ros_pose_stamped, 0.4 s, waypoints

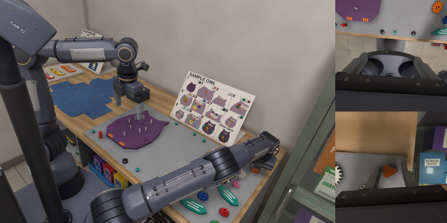R 713 -396 29, 31 4 -95, 14 -99 0, 48. L 309 20 336, 0 0 -100, 0 -100 0, 110. Base. Camera -144 -538 799, 65 53 -55, 67 -74 7
right_pose: {position: {x: 0.7127, y: -0.3964, z: 0.0288}, orientation: {x: -0.985, y: -0.068, z: -0.156, w: 0.009}}
right_gripper: {position: 0.0484}
left_pose: {position: {x: 0.3085, y: 0.0198, z: 0.3359}, orientation: {x: -1.000, y: 0.000, z: 0.001, w: 0.001}}
left_gripper: {position: 0.1100}
base: {forward: 0.0000, left: 0.0000, turn_left: 0.000}

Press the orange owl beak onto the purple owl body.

right_pose: {position: {x: 0.7124, y: -0.3962, z: 0.0295}, orientation: {x: -0.986, y: -0.068, z: -0.154, w: 0.015}}
right_gripper: {position: 0.0000}
left_pose: {position: {x: 0.3084, y: 0.0202, z: 0.3360}, orientation: {x: -1.000, y: 0.000, z: 0.000, w: 0.000}}
base: {forward: 0.0000, left: -0.0009, turn_left: 0.000}
